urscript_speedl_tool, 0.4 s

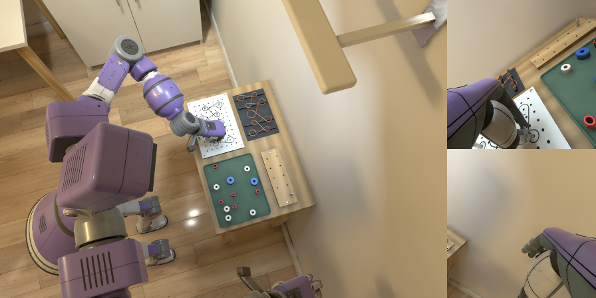R 157 896 -39, 0 100 0, 96 0 27, 96, tips 15 -12 123, 21 106 124, 4 106 125, -13 107 122. L -27 1249 471, 0 100 0, -96 0 -28, 0, tips 15 -36 124, 17 -54 126, 6 -44 63, -10 -42 56. Base. Camera 1298, 0 94 33, 100 0 0

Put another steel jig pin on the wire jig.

speedl(in_tool([0.000, 0.000, 0.000, 0.00, 0.00, 0.00]), a=5) # right
rq_move(0) # right
set_thumb([0.000, 0.000, 0.000]) # right
set_index([0.000, 0.000, 0.000]) # right
set_middle([0.000, 0.000, 0.000]) # right
set_ring([0.000, 0.000, 0.000]) # right
speedl(in_tool([0.000, 0.000, 0.009, 0.00, 0.00, 0.00]), a=5) # left
rq_move(255) # left
set_thumb([0.000, 0.000, 0.000]) # left
set_index([0.000, 0.000, 0.000]) # left
set_middle([0.000, 0.000, 0.000]) # left
set_ring([0.000, 0.000, 0.000]) # left
set_base([0.000, 0.000, 0.000])
